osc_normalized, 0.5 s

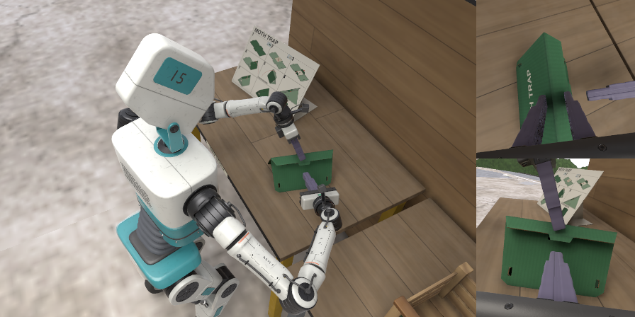R 507 -183 104, 45 84 -31, 88 -48 0, 0. L 546 -106 139, 24 -35 -91, -47 -86 20, 32. Base. Camera -267 -747 1284, 40 51 -76, 78 -63 -1

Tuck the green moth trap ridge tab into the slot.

[0.000, 0.000, 0.000, 0.000, 0.000, 0.000, 1.00, 0.007, 0.014, 0.016, -0.149, 0.086, -0.005, 0.52, 0.000, 0.000, 0.000]
